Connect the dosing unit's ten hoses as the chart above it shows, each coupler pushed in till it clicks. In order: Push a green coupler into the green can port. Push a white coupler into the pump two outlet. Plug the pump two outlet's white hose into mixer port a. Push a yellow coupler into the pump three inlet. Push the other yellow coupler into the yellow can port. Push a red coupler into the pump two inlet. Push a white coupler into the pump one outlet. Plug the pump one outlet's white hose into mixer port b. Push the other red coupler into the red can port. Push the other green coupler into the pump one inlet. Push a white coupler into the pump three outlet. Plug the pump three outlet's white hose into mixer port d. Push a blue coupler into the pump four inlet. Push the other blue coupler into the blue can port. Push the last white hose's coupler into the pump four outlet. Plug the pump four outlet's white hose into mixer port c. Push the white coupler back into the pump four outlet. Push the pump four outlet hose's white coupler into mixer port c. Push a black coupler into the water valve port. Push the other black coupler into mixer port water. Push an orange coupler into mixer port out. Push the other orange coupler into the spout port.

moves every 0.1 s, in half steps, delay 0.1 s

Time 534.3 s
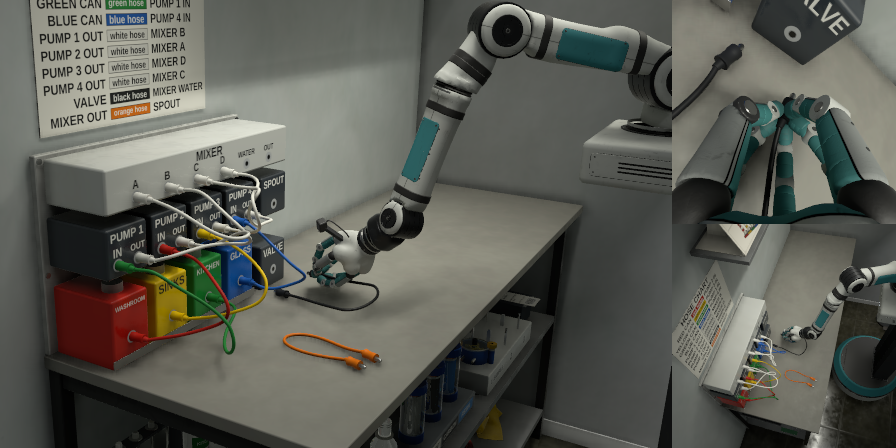C517 R501653649440564548573519566011t500486647i513496645m508510646r493512647l487496645e579519625

R567500509489530494500t500525482i470510475m480474474r520471472l531510475
R567500514489530494500
R565500513489532494500
R567502514489532494500
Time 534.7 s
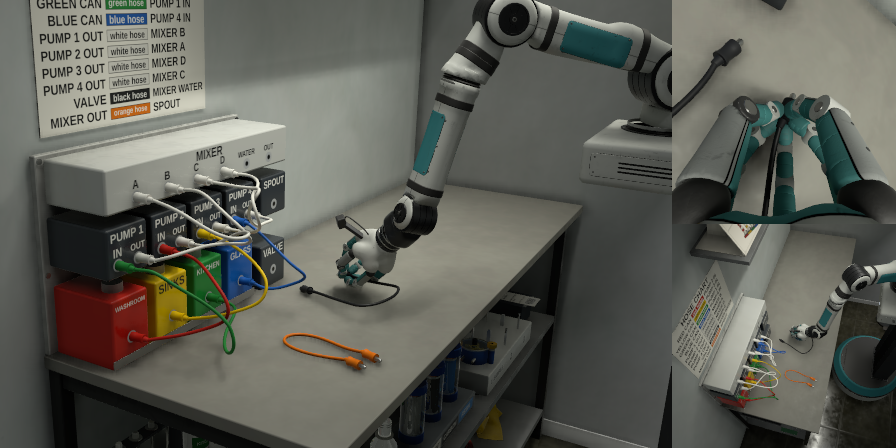C517 R516653652454570554586520547010t500487647i513496645m508509646r493512647l487496645e581514623

R565500513489532494500
R567502516489534496500t500523485i472509479m482476478r518473476l528509479
R563502514491534497500t500524483i471510477m481475475r519472474l530509476
R555500512493528495500t500523484i472509478m482476477r518473475l528509478
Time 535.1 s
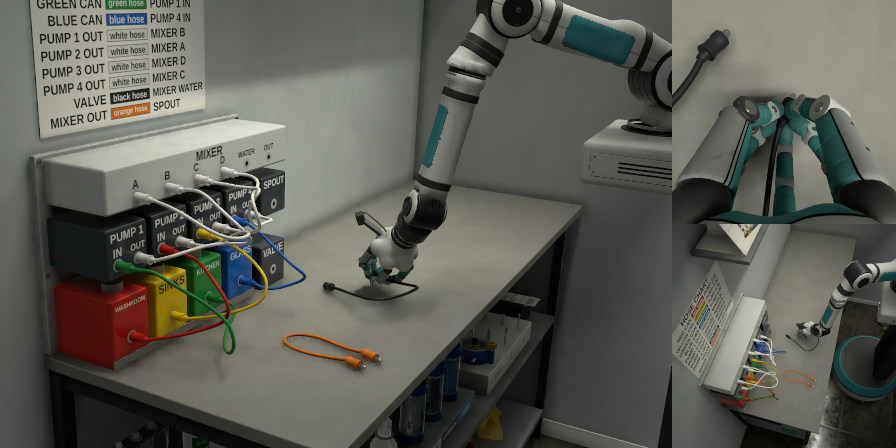C517 R531654654471576558595520522010t500487647i513496645m508510646r493512647l487496645e582510623

R543500509495522496500t500524483i471510477m481475475r519472474l530509476
R523500506496512499500t500519488i477508484m485481483r515477482l524507484
Rt500518488i478507484r515478482l523507484
Ri478507485
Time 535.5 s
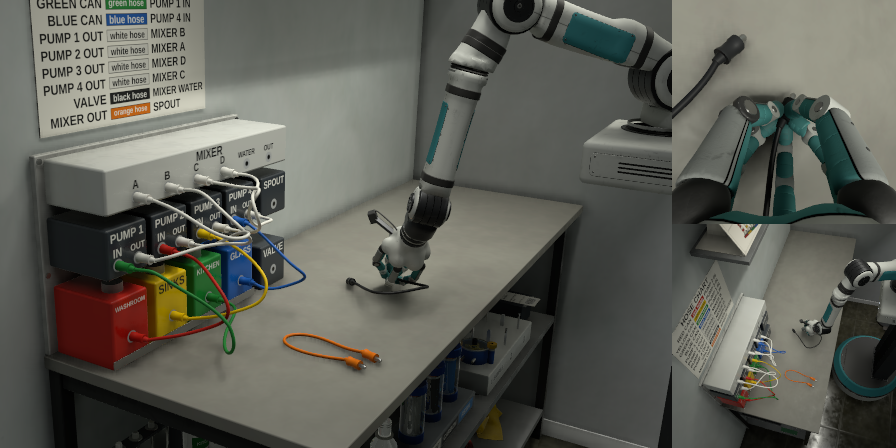C517 R538655656480579558598519509011t500486647i513496645m508510646r493512647l487496646e583508624

hold
hold
hold
R504508499498502499500
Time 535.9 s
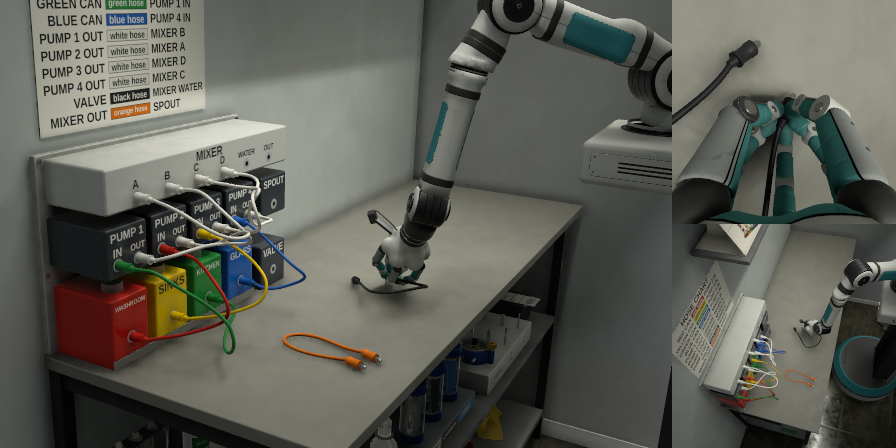C517 R538655656480579558598519509011t500486647i513496645m508510646r493512647l487496646e583508624

R505516498496502499500
R503510499
R502502501
hold
